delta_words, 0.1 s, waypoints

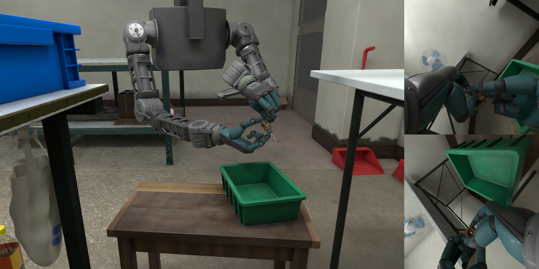R 169 206 744, 68 -66 -30, 51 73 -46, 14, tips 16 28 124, 16 68 125, 6 45 62, -10 43 56. L 197 196 746, 50 79 -35, -3 42 91, 2, tips 17 -33 107, 19 -57 107, 6 -43 68, -10 -41 60. Base. Camera 814, 0 29 96, 100 2 0

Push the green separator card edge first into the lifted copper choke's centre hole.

R right 0 close 13t502515496i502484496m500500500r500500500 L left 1 away 1 tipaway 4 ccw 2 tipleft 2 close 1t500498499i500502499m500499500r500500499 B500500500
